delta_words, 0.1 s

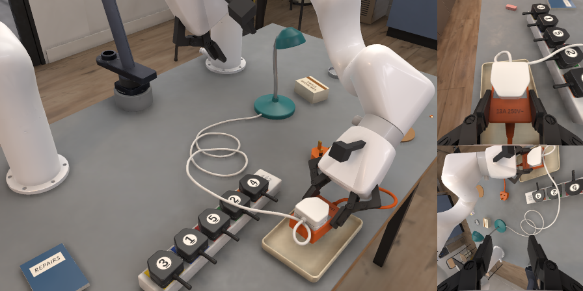R 18 249 593, 46 85 25, -71 52 -47, 56. L 194 529 503, -59 63 -51, -65 0 76, 54. Camera 593, 1 62 79, 100 -1 0

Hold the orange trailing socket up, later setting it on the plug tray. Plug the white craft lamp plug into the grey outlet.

R right 0 L left 1 down 18 away 1 tipaway 1 tipleft 1 close 10
